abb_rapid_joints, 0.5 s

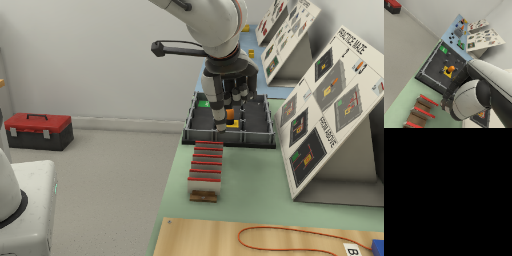R joints 7 5 115 30 60 -117, 565 69 84, 10 -2 -100, 43 90 2, 0, tips 22 57 174, 24 75 176, 9 62 101, -14 57 90, -30 56 81. Torso joints 377. Camera 297 -704 442, 23 88 -41, 97 -24 1
MoveAbsJ [7.2,5.3,114.9,30.0,60.5,-117.2], vmax, fine, tool0;
g_MoveTo 0.0;
Set_thumb [22.4,56.9,174.1];
Set_index [24.1,74.6,175.5];
Set_middle [8.8,61.9,101.2];
Set_ring [-14.0,57.3,90.0];
Set_little [-29.9,56.2,81.0];
Set_torso [377.1];

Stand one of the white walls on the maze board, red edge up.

MoveAbsJ [22.8,6.0,113.9,19.4,78.3,-133.4], vmax, fine, tool0;
g_MoveTo 1.9;
Set_thumb [20.7,49.4,176.6];
Set_index [22.0,83.4,178.0];
Set_middle [8.8,62.0,105.4];
Set_ring [-14.1,57.2,93.7];
Set_little [-30.0,55.4,84.6];
